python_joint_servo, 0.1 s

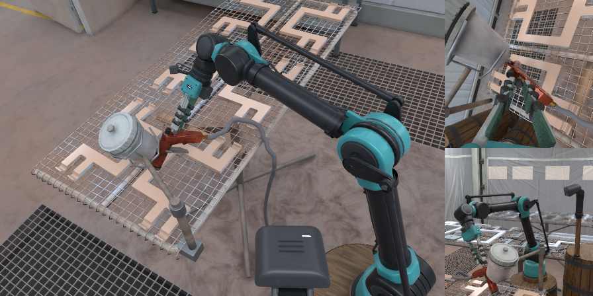R joints -72 25 88 36 83 162, 284 684 1151, -52 29 -81, 85 6 -52, 19. Camera -257 121 1915, 51 39 -76, 51 -86 -10
arm.servo_j([-1.265, 0.429, 1.535, 0.622, 1.449, 2.821])
arm.gripper.move(0.019)

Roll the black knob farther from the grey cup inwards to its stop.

arm.servo_j([-1.264, 0.429, 1.534, 0.622, 1.451, 2.820])
arm.gripper.move(0.039)
